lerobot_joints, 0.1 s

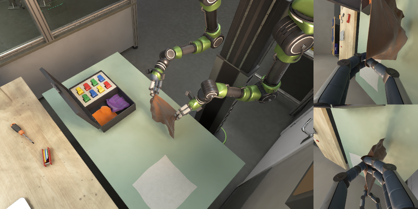R joints 11 -30 128 50 -37 141, 435 -181 1109, 50 31 -81, -83 -8 -55, 0, tips 0 -5 146, 12 4 147, -12 4 147. L joints -32 -16 126 4 -95 23, 434 20 1108, 76 -25 -59, -61 -1 -79, 0, tips 0 8 146, 12 -1 148, -12 -4 148. Torso joints 841. Base. Camera 928 346 2084, -39 -39 -83, -74 67 3
{"right_j1.pos": 10.9, "right_j2.pos": -30.3, "right_j3.pos": 128.5, "right_j4.pos": 50.0, "right_j5.pos": -36.9, "right_j6.pos": 141.0, "right_grip.pos": 0, "right_thumb_x.pos": 0.0, "right_thumb_y.pos": -5.4, "right_thumb_z.pos": 145.8, "right_index_x.pos": 11.5, "right_index_y.pos": 4.0, "right_index_z.pos": 147.0, "right_middle_x.pos": -11.5, "right_middle_y.pos": 3.8, "right_middle_z.pos": 147.4, "left_j1.pos": -32.4, "left_j2.pos": -15.8, "left_j3.pos": 126.3, "left_j4.pos": 3.6, "left_j5.pos": -95.0, "left_j6.pos": 22.8, "left_grip.pos": 0, "left_thumb_x.pos": 0.0, "left_thumb_y.pos": 8.0, "left_thumb_z.pos": 146.3, "left_index_x.pos": 11.5, "left_index_y.pos": -1.4, "left_index_z.pos": 147.5, "left_middle_x.pos": -11.5, "left_middle_y.pos": -3.9, "left_middle_z.pos": 147.8, "t1.pos": 840.7, "forward.pos": 0.0, "left.pos": 0.0, "turn_left.pos": 0.0}

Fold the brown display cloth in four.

{"right_j1.pos": 10.6, "right_j2.pos": -28.8, "right_j3.pos": 123.6, "right_j4.pos": 54.0, "right_j5.pos": -34.3, "right_j6.pos": 136.4, "right_grip.pos": 0, "right_thumb_x.pos": 0.0, "right_thumb_y.pos": 3.0, "right_thumb_z.pos": 142.0, "right_index_x.pos": 11.5, "right_index_y.pos": -3.2, "right_index_z.pos": 143.8, "right_middle_x.pos": -11.5, "right_middle_y.pos": -3.3, "right_middle_z.pos": 144.2, "left_j1.pos": -31.5, "left_j2.pos": -14.5, "left_j3.pos": 121.8, "left_j4.pos": 3.9, "left_j5.pos": -92.9, "left_j6.pos": 22.1, "left_grip.pos": 0, "left_thumb_x.pos": 0.0, "left_thumb_y.pos": -1.4, "left_thumb_z.pos": 142.7, "left_index_x.pos": 11.5, "left_index_y.pos": 5.5, "left_index_z.pos": 144.4, "left_middle_x.pos": -11.5, "left_middle_y.pos": 3.8, "left_middle_z.pos": 144.7, "t1.pos": 840.7, "forward.pos": -0.1, "left.pos": 0.0, "turn_left.pos": 0.0}
